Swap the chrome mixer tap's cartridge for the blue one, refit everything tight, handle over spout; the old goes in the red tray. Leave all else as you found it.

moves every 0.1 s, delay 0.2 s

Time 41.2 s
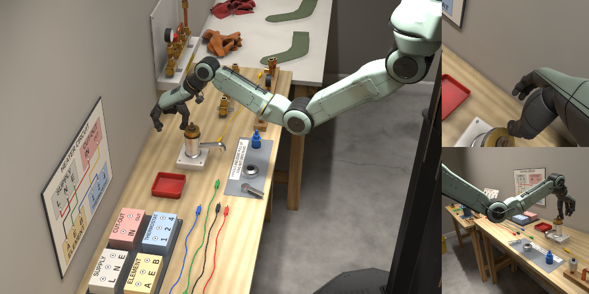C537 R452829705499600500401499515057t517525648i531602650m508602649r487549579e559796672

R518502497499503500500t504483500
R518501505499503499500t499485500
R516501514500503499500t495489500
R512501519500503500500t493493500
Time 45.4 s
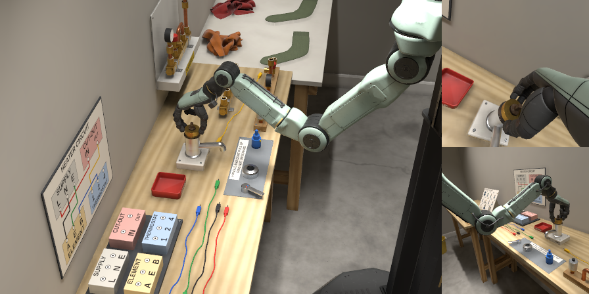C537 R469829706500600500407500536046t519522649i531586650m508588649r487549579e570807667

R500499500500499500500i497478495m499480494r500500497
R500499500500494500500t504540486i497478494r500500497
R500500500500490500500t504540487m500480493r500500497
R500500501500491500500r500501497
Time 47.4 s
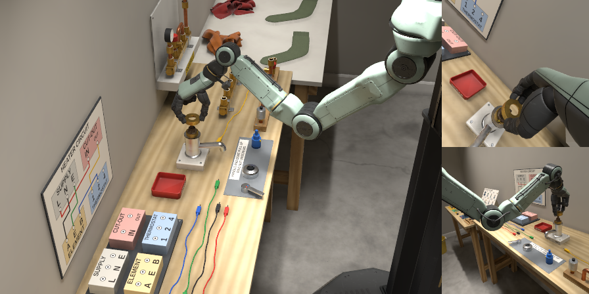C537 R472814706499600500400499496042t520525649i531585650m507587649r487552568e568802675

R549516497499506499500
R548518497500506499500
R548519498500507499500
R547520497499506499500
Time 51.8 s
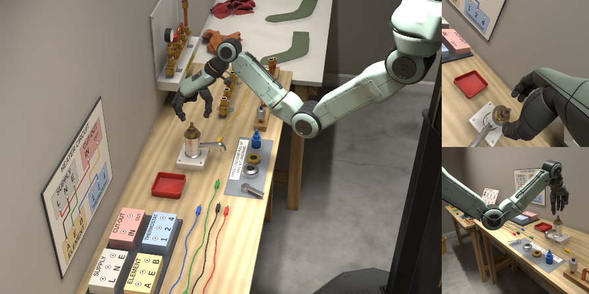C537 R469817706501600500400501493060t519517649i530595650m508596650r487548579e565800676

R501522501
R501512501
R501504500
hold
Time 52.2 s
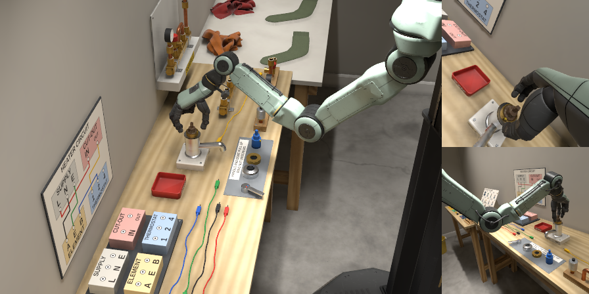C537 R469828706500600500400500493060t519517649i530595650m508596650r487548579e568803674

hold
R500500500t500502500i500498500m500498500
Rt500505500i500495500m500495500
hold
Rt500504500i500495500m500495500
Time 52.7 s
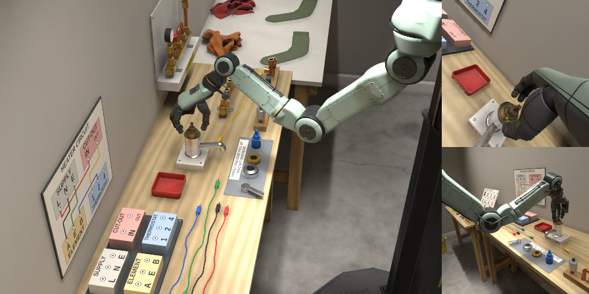C537 R469828706499600500400499493058t519518649i530595650m508595650r487548579e569803674

Rt500504500i500495500m500495500
Ri500495500m500495500
Rt500504500i500495500m500495500
Rt500504500i500495500m500495500
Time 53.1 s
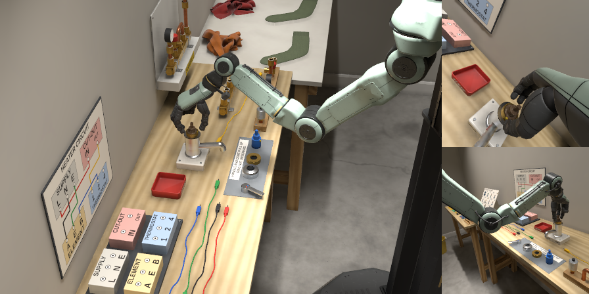C537 R469828706499600500400499493046t519523649i530588650m508588650r487548579e569803674

Rt500504500i500495500m500495500
Rt500504500i500495500m500495500
Rt500504500i500495500m500495500
Rt500504500i500495500m500495500
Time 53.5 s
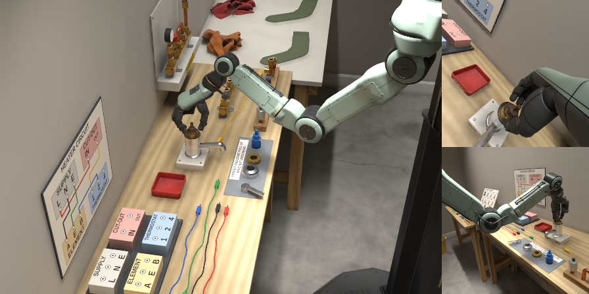C537 R469828706499600500400499493036t520527649i530582650m508582650r487548579e569803674

Rt500504500i500495500m500495500
Rt500505500i500495500m500495500
Rt500505500i500495500m500495500
Rt500505500i500495500m500495500
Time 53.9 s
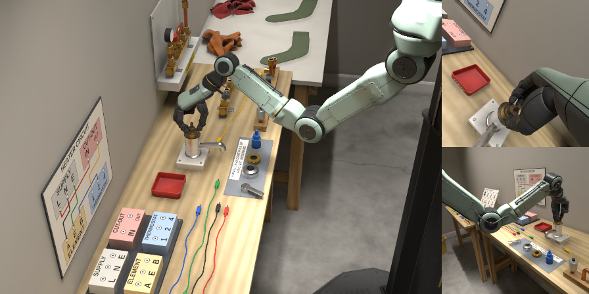C537 R469828706499600500400499493024t520532649i530575650m508575650r487548579e569803674

Rt500505500i500494500m500500499
Rt499500500i500494500
Rt500503499i500498499m500497499
Rt500508498i499497498m500494499r500500498
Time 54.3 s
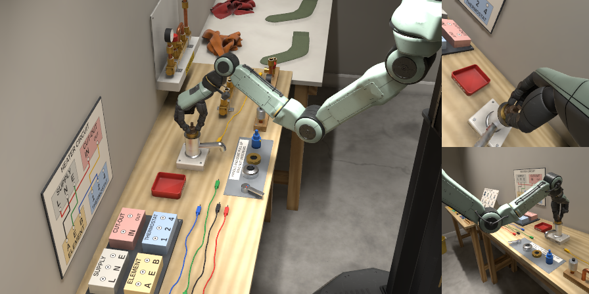C537 R469828706499600500400499493017t520536649i531570651m508573650r487548579e568803674

R500499500t501511497i499497498m499493498r500500496
R500491500m499494498
R500481500r500500496
R500469499i499496499r500500497
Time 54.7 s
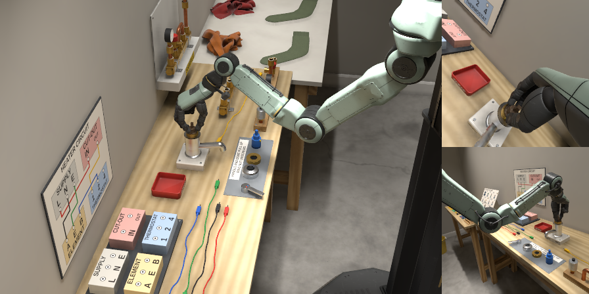C537 R469827706500600500400500493015t520536649i531569650m508572650r487548576e568803674

R498462495r500500497
R491474480500504499500t501510497i499495498r500501497
R483492465500507499500t501511497i499494498m500493498r500501497
R479506457500508500500t501513497m500493497r500501497
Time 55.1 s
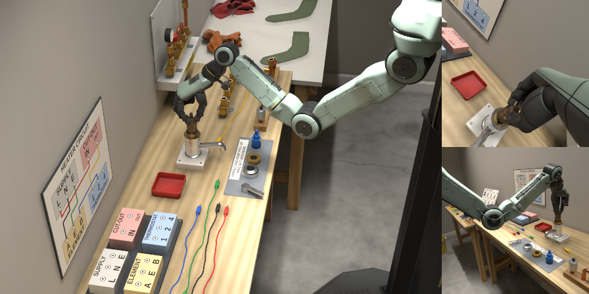C537 R468814704499600500400499494015t520537649i530570650m508572650r487548572e563799674

R478511456500509500500r500501497
R479513457500509500500
R480514458500508501500r500502498
R482519463500508501500
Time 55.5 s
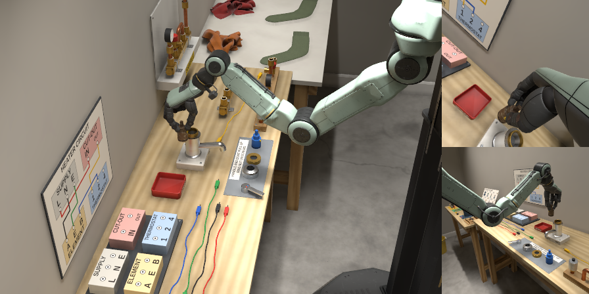C537 R459816685500600500400500507015t520537649i531569650m508572650r487550569e560801663

R485525469500507500500
R489534477500504500500
R493540485
R497535493
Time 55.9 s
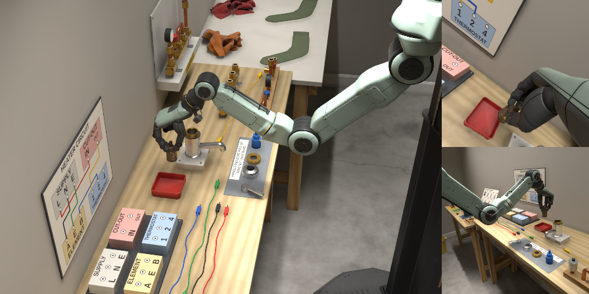C537 R451826670500600500402500518015t520537649i531569650m508572650r487552567e560802654

R500525498500500501500
R501513501
Rt500511497i499495498m500494498
Rt500509497
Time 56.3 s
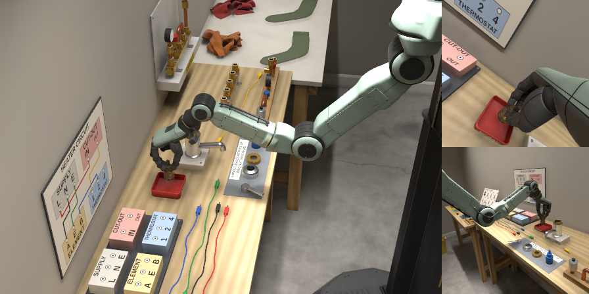C537 R450840667500600500402500519015t520537649i531569650m508572650r487552567e563805652

Rt500509498i499496499m500495498
R500502500
R500512500
R500522500
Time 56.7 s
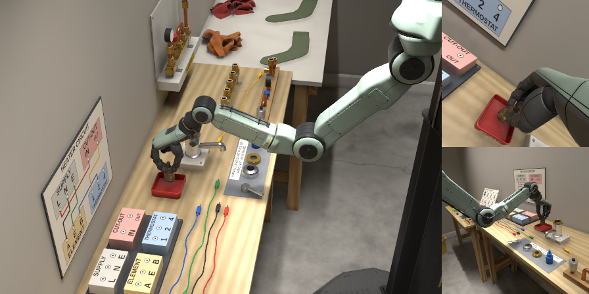C537 R450840667500600500402500519015t520536649i530569650m508572650r487552567e563805652

R500521500
R501515500
R501508500
hold
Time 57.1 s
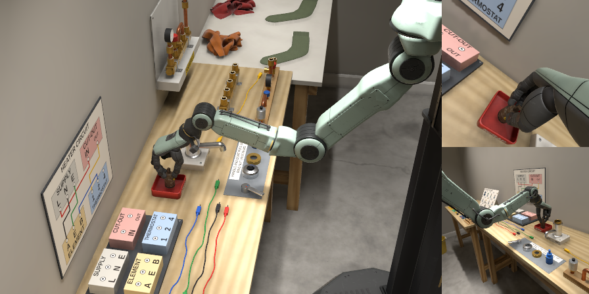C537 R450848667500600500402500519015t520537649i530569650m508572650r487552567e564806652

hold
R500500500500501500500t500507498i500497499m500496499
Rt500502500i500499500m500499500
R500500500500501500500t500499500i500501500m500501500
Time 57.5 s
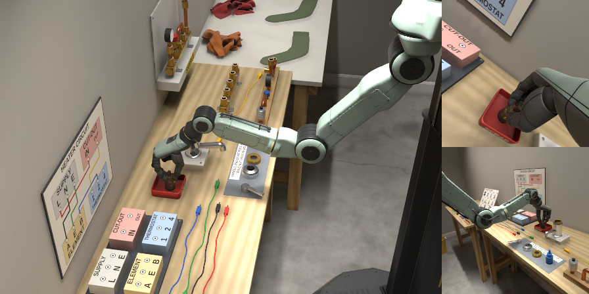C537 R450850667500600500402500519015t520536649i530569650m508572650r487552567e565806652

hold
R500500500500501500500t500499500i500501500m500501500
R500499500i500501500m500501500
R500493499t500497500i500504500m500503500
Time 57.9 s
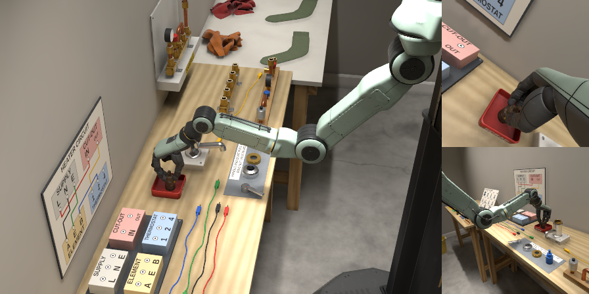C537 R450850667500600500402500521018t520535649i531571650m508573650r487552567e565806652

R500484500t500494500i500509500m500507500r500499504
R500471500t500492500i500512500m500510500r500498506
R502461501t500493500i500511500m500509500r500499506
R509457507t500497500r500499507
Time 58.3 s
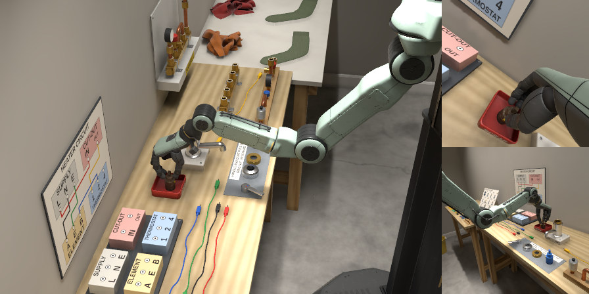C537 R450845667500600500402500521028t520530649i531577650m508578650r487551569e563805652

R519460515r500499506
R530474523r500498505
R538489529500501499500
R541498531m500500499
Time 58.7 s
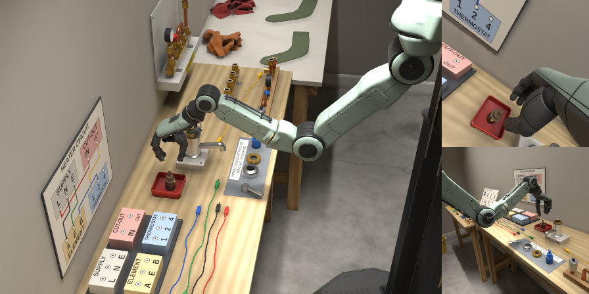C537 R456827671499600500402499521041t520526649i531586650m508586650r487549578e565806655

R542500531500501499500
R542501531500501499500
R542502532500501499500
R542501532500501499500
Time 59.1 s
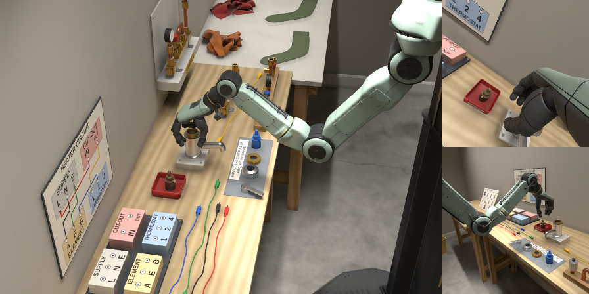C537 R474825685499600500403499523041t520526649i531586650m508585650r487548579e577813660

R542501532500501499500
R542501532500502499500
R542501531
R542501531500501499500
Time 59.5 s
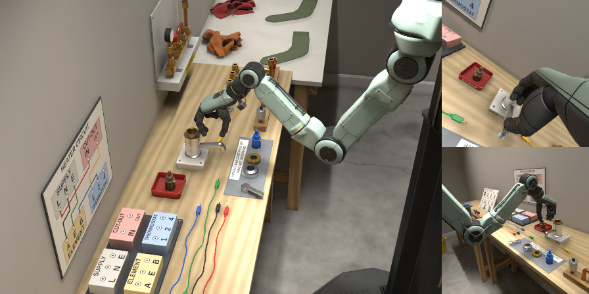C537 R492825699499600500403499524041t520526649i531586650m508586649r487548579e588817663

R542501532500501499500
R542501532500501499500
R540503531500501499500
R536514527500502499500
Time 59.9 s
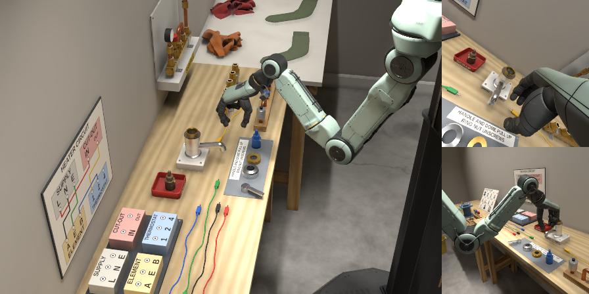C537 R511825713499600500403499526041t520526649i531586650m508586649r487548579e597820667

R529525521500502499500
R517528512
R506524505501501499500
R501515501
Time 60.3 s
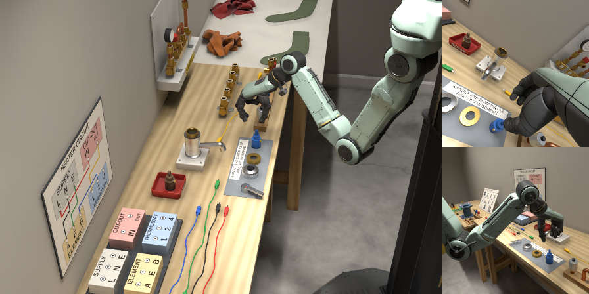C537 R526833724499600500404499528041t520526649i531586650m508586649r487548579e605822666

R499505500500501500500
hold
hold
R500509499
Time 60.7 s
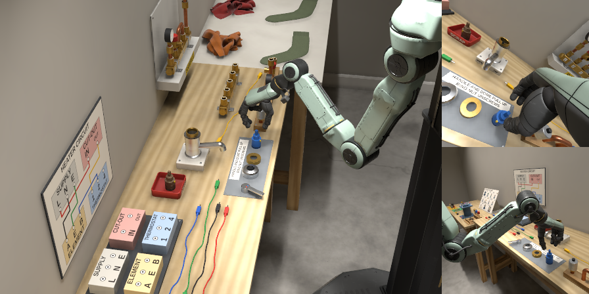C537 R526838724500600500404500529041t520526649i531586650m508586649r487548579e606823664

R500519499
R500523500
R501522500
R501516500
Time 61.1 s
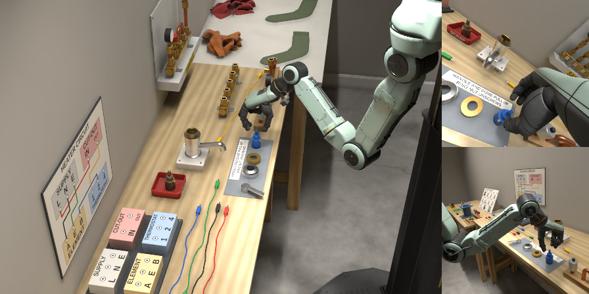C537 R526844724500600500404500529041t520526649i531586650m508586649r487548579e608824662

R500510500
R500505500
hold
hold
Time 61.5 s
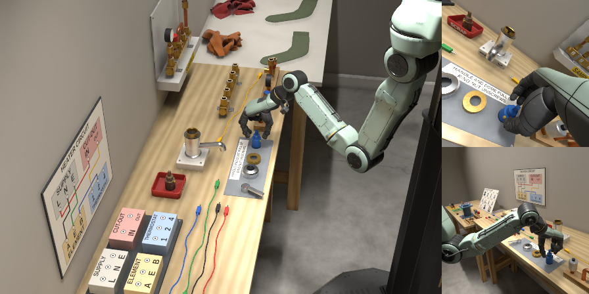C537 R526850724500600500404500529041t520526649i531586650m508586649r487548579e610824660

hold
Rt500505499i500495499m500497500
Rt500507499i500494499m500496500
Ri500495500m500496501
Rt500504500i500496500m500496500
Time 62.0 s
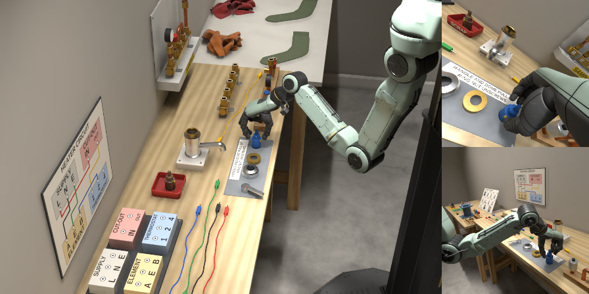C537 R526850724500600500404500529036t520528649i531583650m508584649r487548579e610824660

Rt500503500i500496500m500495500
Rt500503500i500495500m500494500
Rt500503500i500496500m500495500
Rt500503500i500496500m500495500
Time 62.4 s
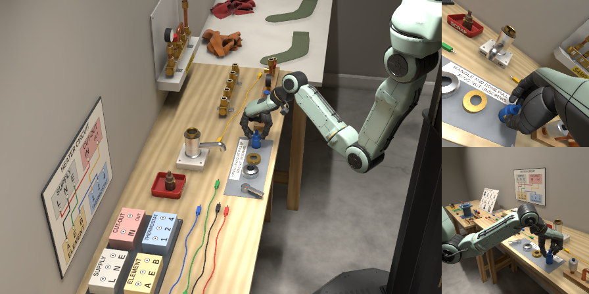C537 R526850724500600500404500529024t520534648i531577650m508577650r487548579e610824660

Rt499503500i500496500m500495500
Rt499499500i500496500m500499500
Ri500496500
Ri500495500m500501499
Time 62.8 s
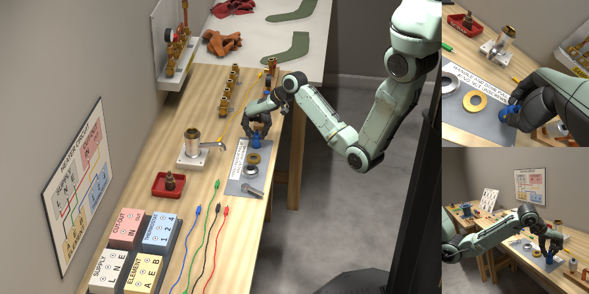C537 R526850724500600500404500529018t520535649i531572650m508574651r487548579e610824660

Rt500502500i499500500m500498499
Rt501507499i499499499m500496499r500501499
Rt501508498r500500496
Rt501508498i500497499
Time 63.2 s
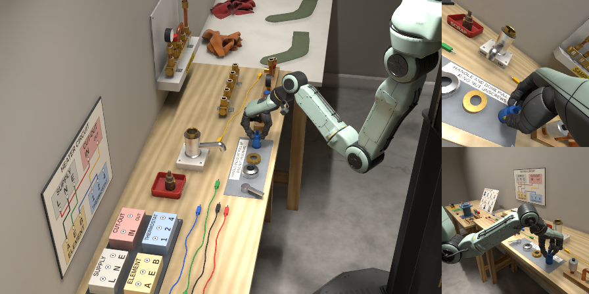C537 R526850724500600500404500529018t520535649i530570650m508573650r487548579e610824660

R500495500500499500500t500508498i500496499m499495498r500500496
R500487500500498500500t500508498r500500497
R499474500500496500500m500494498r500500497
R499462499500493500500t500509498r500501497
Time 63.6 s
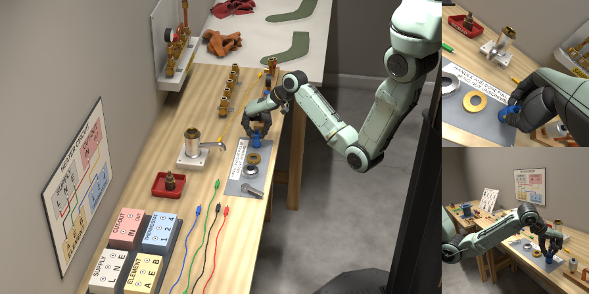C537 R526848724500600500404500528016t520537648i531570650m508573650r487548574e609824661

R494454498500491500500t500510498i499496499m500494498r500501497
R487454496500490500500t500511497r500501497
R476459492500489500500t501512497i499495498m499493497r500501497
R466467489499489499500
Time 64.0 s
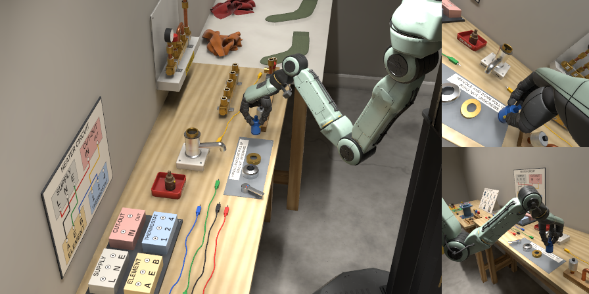C537 R523829723499600501401499516015t520537649i531569650m508573650r487549570e601820670

R458476487499489499500r500501498
R454484486500490500500r500502499
R454489485500491501500
R454490484500491501500
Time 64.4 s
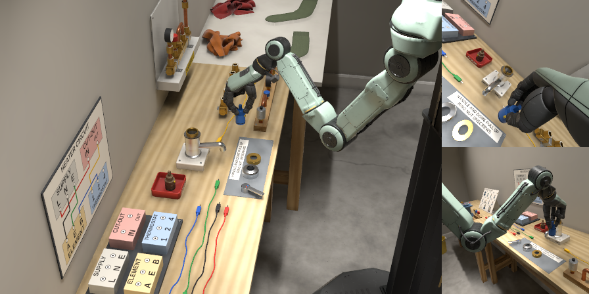C537 R506818718501600500400501499015t520537648i531569649m508573650r487551568e587813677

R453490484500491501500
R452490485500491501500
R452492485500490501500
R454494485500490501500
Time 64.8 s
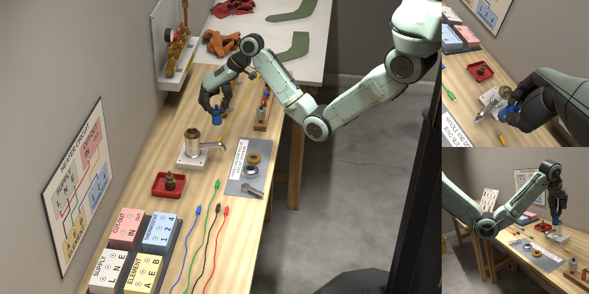C537 R485814711501600500401501485015t520537648i531569649m508573650r487552568e572804680

R464502488500492501500
R480513493500494502500
R493516498500496502500
R499509500500498501500
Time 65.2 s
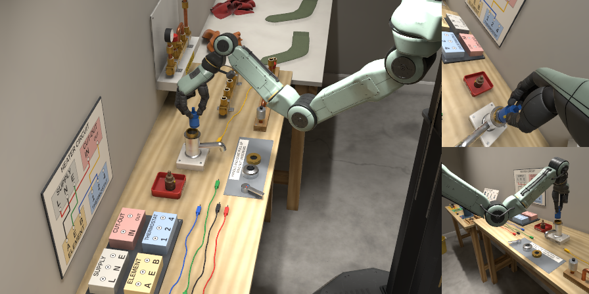C537 R469815706501600500404501472015t520537648i531569649m508573650r487552568e563796680

hold
Rt499508498i499498500m500494498
hold
R500501500
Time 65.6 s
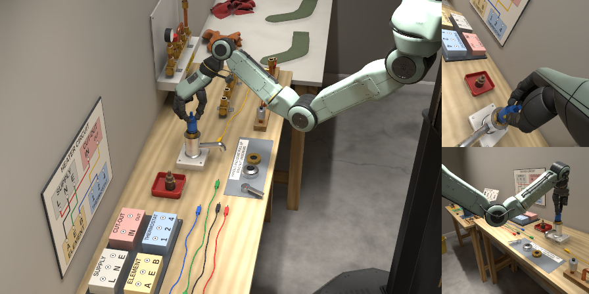C537 R469817706500600500404500470015t520537648i531569650m508573650r487552568e563796680

R500501499500498500500i500497499m500494497
R500502498500497500500
R499504499500498500500
R500505500500498500500
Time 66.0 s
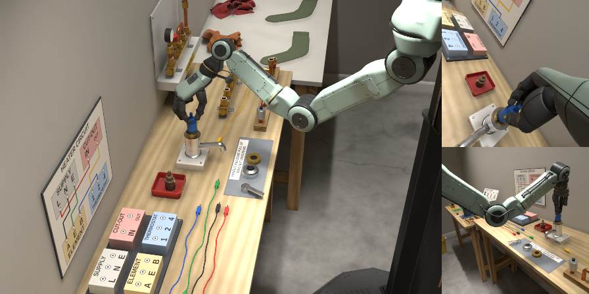C537 R469818705500600500405500468015t519537649i531569650m508573650r487552568e563796680

R500505500500497500500
R500505500
R500505500
R500505500
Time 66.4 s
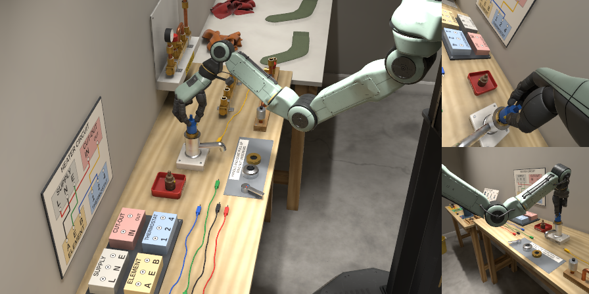C537 R469820705500600500406500465015t519537649i531569650m508573650r487552568e563796680

R500505499
R500505499
R500505500
R500505500
